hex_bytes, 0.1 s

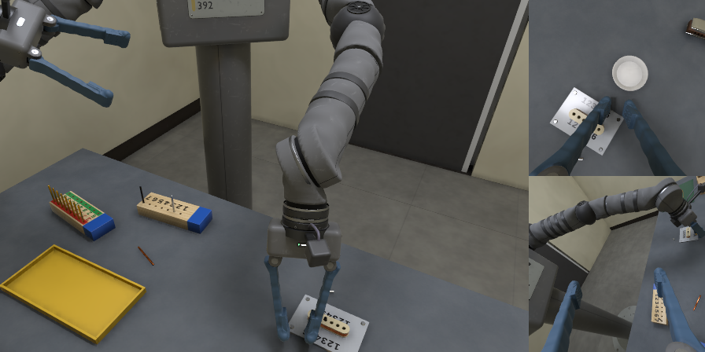R -250 234 654, 89 43 18, -1 40 -92, 124. L 53 518 353, -4 91 -40, -99 0 11, 21. Camera 548, 1 57 82, 100 -1 0

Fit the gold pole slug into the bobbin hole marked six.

8008008008008008000007ED7CA7F28007DE801C99
